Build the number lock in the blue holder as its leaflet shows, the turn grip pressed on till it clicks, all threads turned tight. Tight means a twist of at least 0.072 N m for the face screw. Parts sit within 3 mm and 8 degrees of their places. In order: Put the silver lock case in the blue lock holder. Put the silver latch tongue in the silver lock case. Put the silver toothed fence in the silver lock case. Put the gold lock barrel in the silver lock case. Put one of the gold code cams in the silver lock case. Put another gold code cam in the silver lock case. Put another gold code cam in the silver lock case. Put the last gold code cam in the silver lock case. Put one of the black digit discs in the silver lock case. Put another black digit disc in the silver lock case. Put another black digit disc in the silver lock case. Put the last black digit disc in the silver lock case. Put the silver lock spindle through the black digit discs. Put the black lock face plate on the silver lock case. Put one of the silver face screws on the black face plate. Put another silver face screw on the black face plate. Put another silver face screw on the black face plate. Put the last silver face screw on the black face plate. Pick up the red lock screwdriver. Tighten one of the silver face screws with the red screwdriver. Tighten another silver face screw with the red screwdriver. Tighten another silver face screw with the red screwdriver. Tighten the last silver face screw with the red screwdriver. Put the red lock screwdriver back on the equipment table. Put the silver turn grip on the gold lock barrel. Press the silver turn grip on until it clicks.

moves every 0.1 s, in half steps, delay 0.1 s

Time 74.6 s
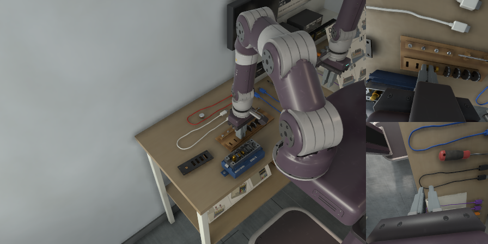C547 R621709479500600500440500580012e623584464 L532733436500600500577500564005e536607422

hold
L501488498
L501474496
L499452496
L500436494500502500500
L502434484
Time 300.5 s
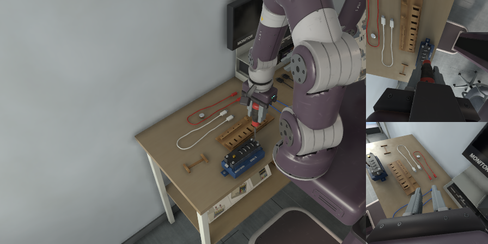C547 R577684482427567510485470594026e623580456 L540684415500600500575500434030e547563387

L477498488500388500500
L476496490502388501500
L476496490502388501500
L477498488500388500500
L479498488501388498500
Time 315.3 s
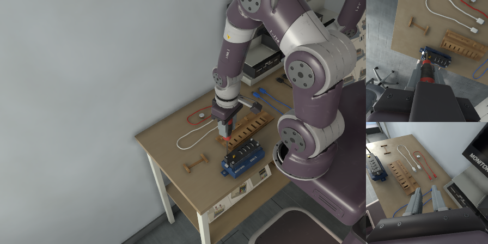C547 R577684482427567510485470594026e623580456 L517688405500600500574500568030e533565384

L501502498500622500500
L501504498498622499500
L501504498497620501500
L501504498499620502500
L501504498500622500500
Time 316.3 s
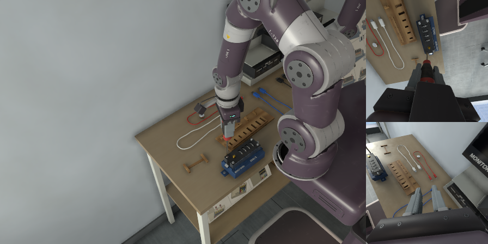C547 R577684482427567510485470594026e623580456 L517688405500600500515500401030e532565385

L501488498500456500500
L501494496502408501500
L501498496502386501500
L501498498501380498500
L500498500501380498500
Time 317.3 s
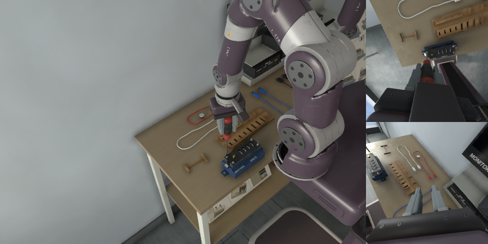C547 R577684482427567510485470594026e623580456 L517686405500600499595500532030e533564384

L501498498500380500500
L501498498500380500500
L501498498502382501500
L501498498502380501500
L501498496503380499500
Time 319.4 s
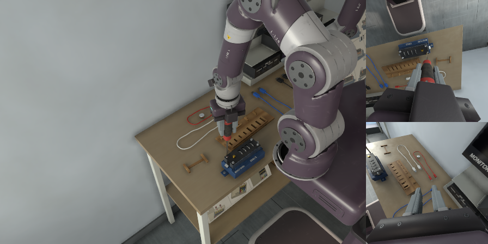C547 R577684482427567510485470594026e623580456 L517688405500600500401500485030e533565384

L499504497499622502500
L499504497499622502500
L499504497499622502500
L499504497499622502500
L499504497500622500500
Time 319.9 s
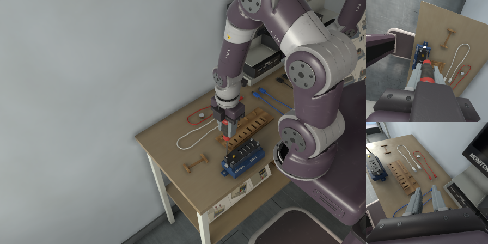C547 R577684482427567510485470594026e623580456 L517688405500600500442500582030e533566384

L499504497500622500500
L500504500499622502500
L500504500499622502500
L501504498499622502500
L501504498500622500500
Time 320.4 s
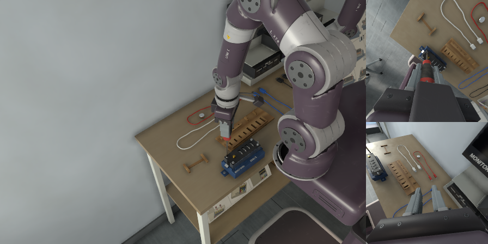C547 R577684482427567510485470594026e623580456 L517688405500600500548500588030e532566384

L501504498500622500500
L501504498500622500500
L501504498499622502500
L501504498499622502500
L501504498499622502500
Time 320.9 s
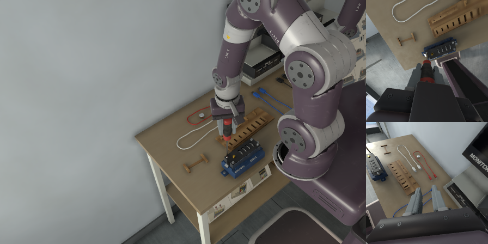C547 R577684482427567510485470594026e623580456 L517688405500600500600500496030e532566385

L499504497500622500500
L499504497500622500500
L499504497500622500500
L501502498499614502500
L501496498499574502500
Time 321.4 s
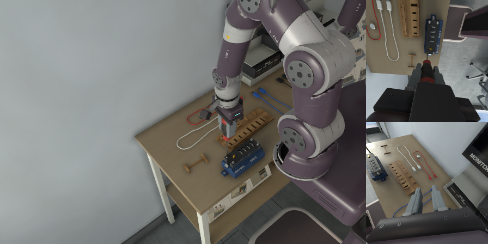C547 R577684482427567510485470594026e623580456 L517688405500600500541500409030e532566385

L501490498500522500500
L501488498502456501500
L501494496502406501500
L501498496501386498500
L501498498501382498500
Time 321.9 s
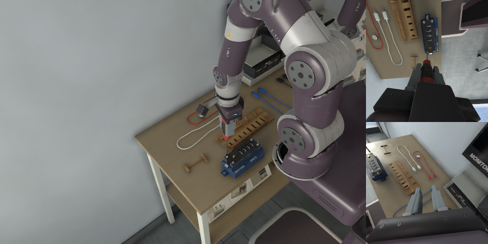C547 R577684482427567510485470594026e623580456 L517687405500600500544500410030e533565384

L500498500500380500500
L500498500500380500500
L501498498500380500500
L501498496502380501500
L501498498503380499500
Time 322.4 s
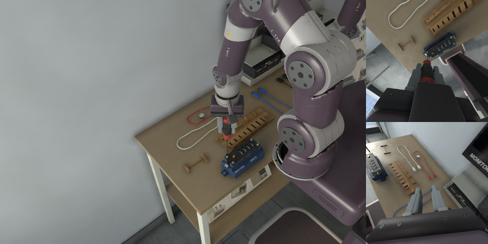C547 R577684482427567510485470594026e623580456 L517687405500600499600500499030e533565384

L501498498503380499500
L501500498500380500500
L501500498500382500500
L501498498503380499500e497498503
L501498498503380499500
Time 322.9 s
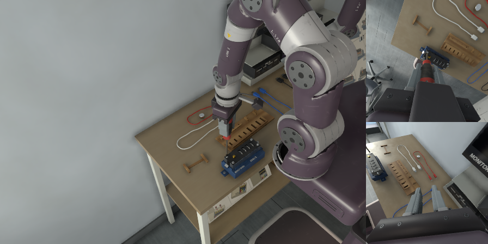C547 R577684482427567510485470594026e623580456 L517687405500600499546501589030e533565384

L501498498500380500500
L501498498500380500500
L501498498502380501500
L501498496502380501500
L501498496500380500500
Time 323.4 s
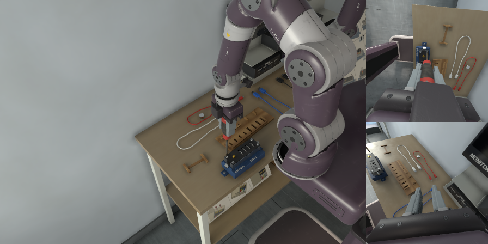C547 R577684482427567510485470594026e623579456 L516687405500600500440500580030e533564384

L501498498500380500500
L501500498502382501500
L503502497502390501500
L503508497500430500500
L501510498500474500500
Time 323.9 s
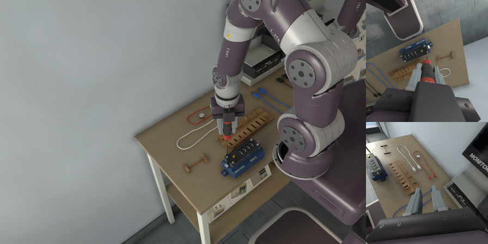C547 R577684482427567510485470594026e623579456 L517687405500600500401500484030e533565384

hold
L501504498500500500500
hold
hold
L499504497500550500500
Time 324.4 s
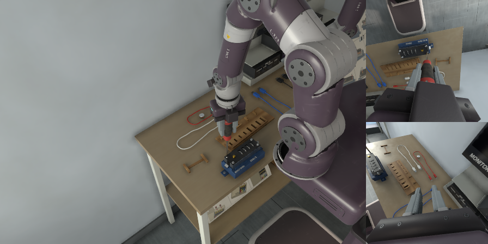C547 R577684482427567510485470594026e623579456 L517688405500600500404500473030e532565385

L499504496500600500500
L501504496500620500500
L501504498499620502500
L499504497499622502500
L499504497500622500500
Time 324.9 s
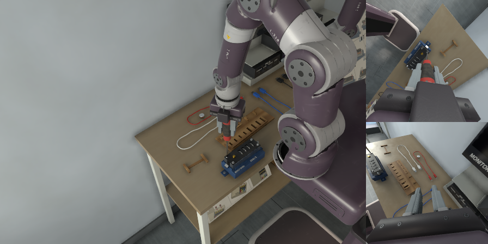C547 R577684482427567510485470594026e623579456 L517688405500600500413500549030e532565385

L499504497498622499500
L501504498497622501500
L501504498499622502500
L501504498500622500500
L499504497500622500500
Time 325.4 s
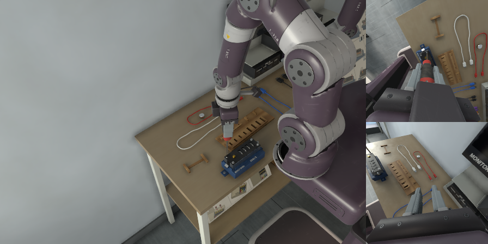C547 R577684482427567510485470594026e623579456 L517688405500600500505500600030e532565385

L499504497500622500500
L501504498497622501500
L501504498497622501500
L501504498499622502500
L501504498500622500500
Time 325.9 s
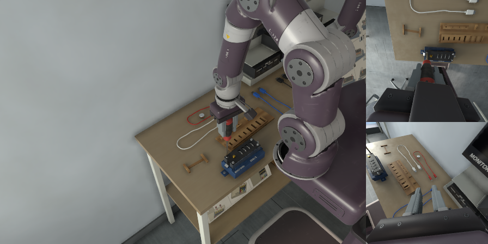C547 R577684482427567510485470594026e623579456 L517688405500600500592500540030e532565385

L501504498500622500500
L501504498500622500500
L501504498500622500500
L501504498499622502500
L501504498499622502500
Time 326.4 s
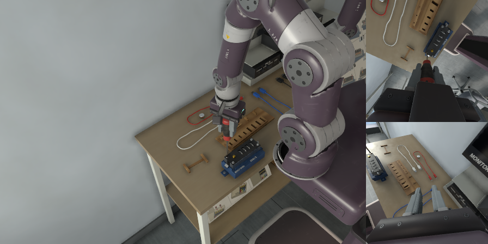C547 R577684482427567510485470594026e623579456 L517688405500600500576500436030e532565385

L501502498500614500500
L499496497500574500500
L499490497500520500500
L501488498500456500500
L501494498500408500500
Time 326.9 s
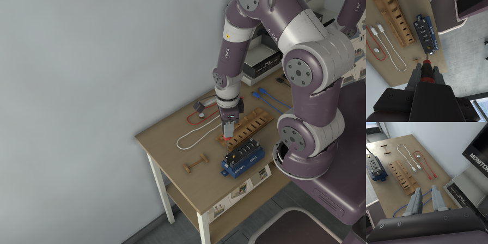C547 R576684482427567510485470594026e623579456 L517687405500600500513500401030e532565385

L501498498502386501500
L501498498502382501500
L501498498501380498500
L501498498501380498500
L501498498500380500500
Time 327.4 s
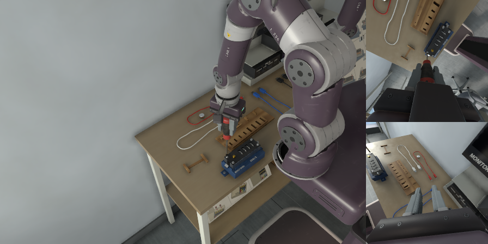C547 R577684482427567510485470594026e623579456 L517687405500600500590500456030e533564384

L501498498500380500500
L501498498502380501500
L501498498502380501500
L501498498503380499500
L501500498503380499500
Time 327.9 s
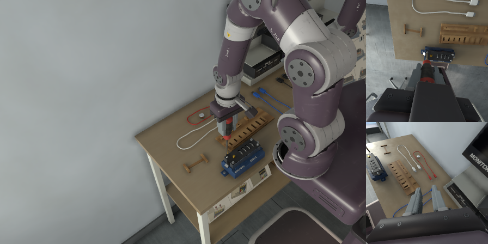C547 R577684482427567510485470594026e623579456 L517687405499600500579501561030e533564384

L501500498501380498500
L501498498500382500500
L501498498500382500500
L501498496502380501500
L501498496502380501500
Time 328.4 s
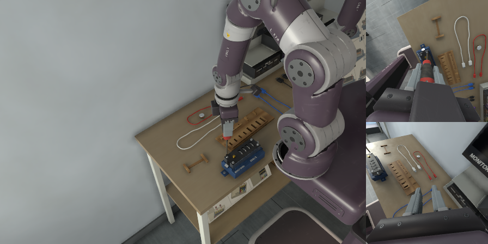C547 R577684482427567510485470594026e623579456 L516687405500600499481501598030e533565384

L501498496502380501500
L501498498500380500500
L501498498501380498500
L503500499502380501500
L503504497502388501500
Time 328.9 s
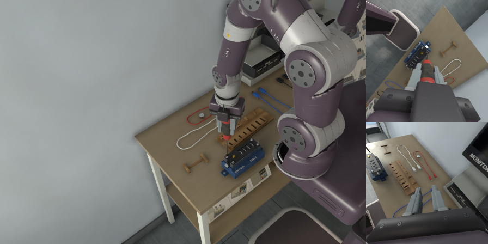C547 R577684482427567510485470594026e623579456 L516687405500600500403500526030e533565384

L501506498500430500500
L501508498500474500500
L501506498
hold
hold
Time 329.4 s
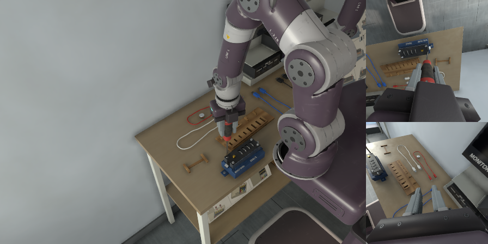C547 R577684482427567510485470594026e623579456 L517688405500600500404500472030e532565385

hold
L501504498500534500500
L501506498500568500500
L499506496500584500500
L499506496500584500500
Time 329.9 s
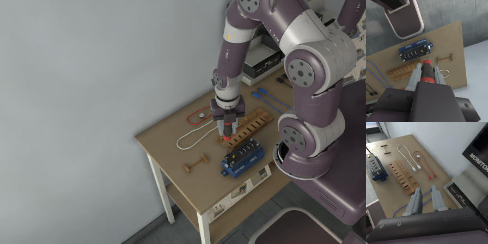C547 R577684482427567510485470594026e623579456 L517688405500600500400500496030e532566385

L499506497500584500500
L499506497499584502500
L499506497499584502500
L499506497499580502500
L499506497500562500500
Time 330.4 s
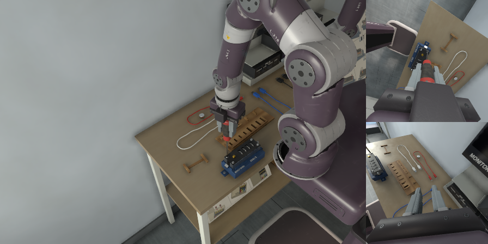C547 R577684482427567510485470594026e623579456 L517688405500600500425500566030e532566385

L499506497500542500500
L501506498500532500500
L501506498499530502500
L501506498500528500500
L501506498500532500500
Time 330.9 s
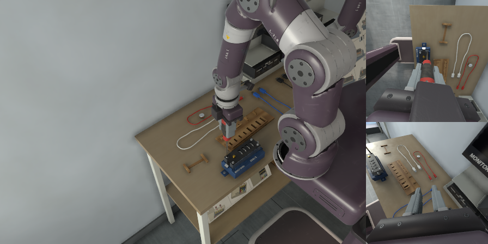C547 R577684482427567510485470594026e623579456 L517688405500600500457500590030e532566385

L501506498500552500500
L501506498500572500500
L501506498500582500500
L501506498500584500500
L499506497500584500500
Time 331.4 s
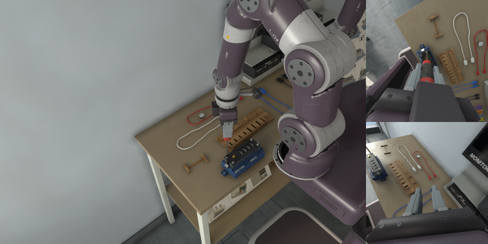C547 R577684482427567510485470594026e623579456 L517688405500600500507500600030e532566385

L499506497500582500500
L501506498500562500500
L501506498499540502500
L501506498499530502500
L501506498500530500500
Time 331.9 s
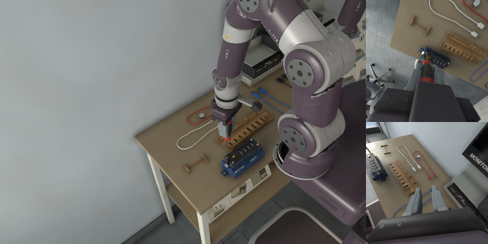C547 R577684482427567510485470594026e623579456 L516688405500600500562500578030e532566385

L501506498500530500500
L501506496500532500500
L501506496500552500500
L501506496500572500500
L501506498498582499500
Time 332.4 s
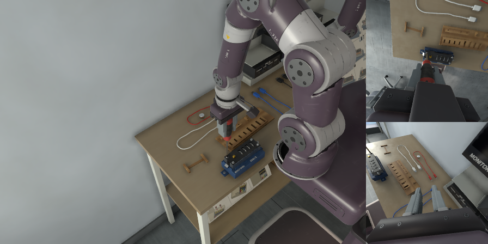C547 R577684482427567510485470594026e623579456 L517688405500600500584500555030e532566385

L501506498498584499500
L501506496500584500500
L501506496500584500500
L501506496499584502500
L501506498499586502500
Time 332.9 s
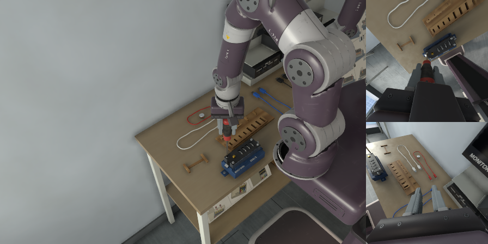C547 R577684482427567510485470594026e623579456 L517688405500600500598500483030e532566385

L499506497500584500500
L499506497500580500500
L499506497500562500500
L501506498499542502500
L501506498499532502500
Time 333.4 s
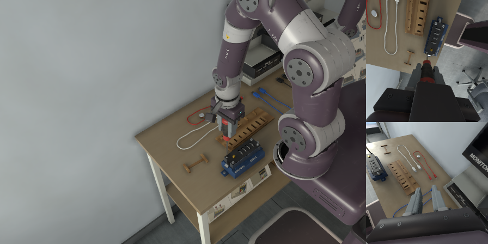C547 R577684482427567510485470594026e623579456 L517688405501600500564499423030e532566386

L499506496502530501500
L499506496502528501500
L499506497500532500500
L501506498500552500500
L501506498500568500500
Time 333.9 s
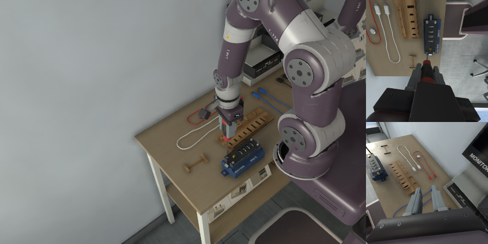C547 R577684481427567510485470594026e623579456 L517688405500600500541500409030e532566385

L501506498500548500500
L499500497500482500500
hold
hold
L501500498
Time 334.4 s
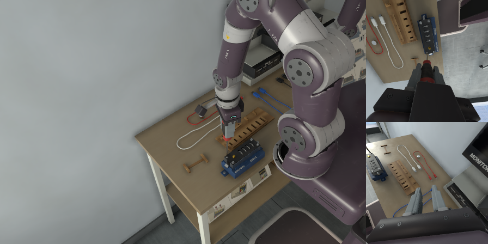C547 R577684482427567510485470594026e623579456 L517688405500600500527500404030e532565385

hold
L501500498500506500500
L501502498500520500500
L501504498500532500500
L501504498501530503500
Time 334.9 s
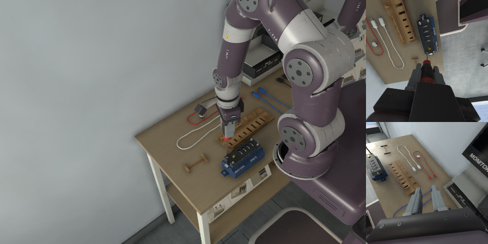C547 R577684482427567510485470594026e623579456 L517688405500600500520500402030e532565385

L499504497502520501500
L499504497500512500500
hold
hold
L501502498500488500500
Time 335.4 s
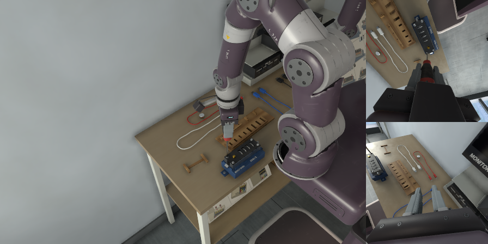C547 R577684482427567510485470594026e623579456 L517688405500600500505500400030e532565385

L501500498500478500500
L501494498500484500500
L501488498
L501480498
L501476498
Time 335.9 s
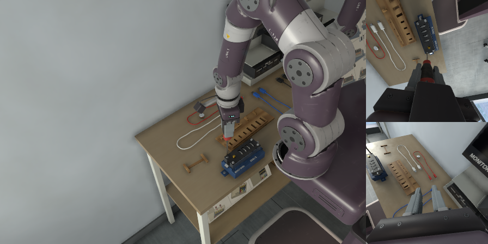C547 R576684482427567510485470594026e623579456 L517687405500600500515500401030e532565385

L501474496500498500500
L503474497500496500500
L507472505495486496500
L513474511492474493500
L524480523491470490500
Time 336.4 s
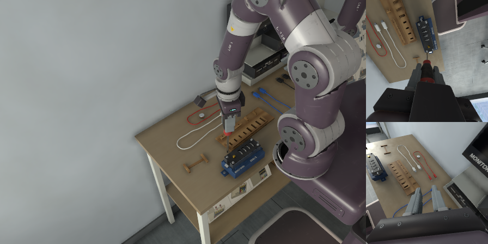C547 R577684482427567510485470594026e623579456 L517681405501600498520498402030e536561381

L530486530493472491500
L525492526491470488500
L520494515491462484500
L521496514490448480500
L523496519490438475500
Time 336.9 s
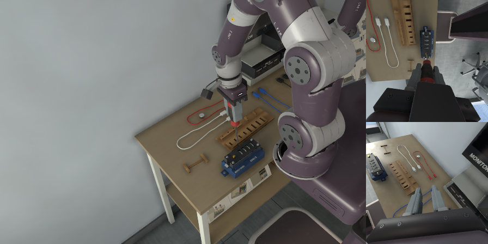C547 R577684482427567510485470594026e623579456 L523677412512599491547486413030e536561385

L527496524491434471500
R499498496500500500503 L530496530494432470500
R495496490500496500500 L531496532498430470500
R488492479500490500500 L532494535501432468500
R474486459500482500500 L532494541504432470500
